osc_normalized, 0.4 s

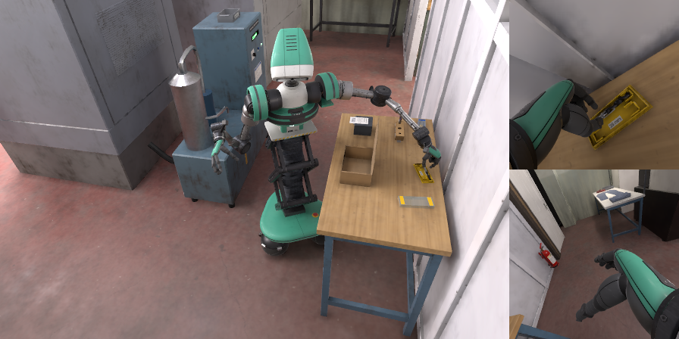R 363 -436 257, 66 44 -61, 58 -82 3, 96, tips 15 -12 123, 21 106 124, 4 106 125, -13 107 122, -28 104 102. L 468 626 48, -11 -10 -99, -38 -91 13, 9, tips 15 -30 124, 15 -64 126, 6 -43 74, -10 -40 66, -21 -39 60. Base. Camera 1722 -513 1302, -77 12 -63, 22 97 -9

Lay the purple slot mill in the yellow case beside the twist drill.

[0.000, 0.000, 0.000, 0.000, 0.000, 0.000, -1.00, 0.000, 0.000, 0.000, 0.000, 0.000, 0.000, 0.000, 0.000, 0.000, 0.000, 0.000, 0.000, 0.000, 0.000, 0.000, -0.007, -0.001, 0.171, 0.000, 0.000, 0.000, 0.81, 0.000, 0.000, 0.000, 0.000, 0.000, 0.000, 0.000, 0.000, 0.000, 0.000, 0.000, 0.000, 0.000, 0.000, 0.000, 0.000, 0.000, 0.000]
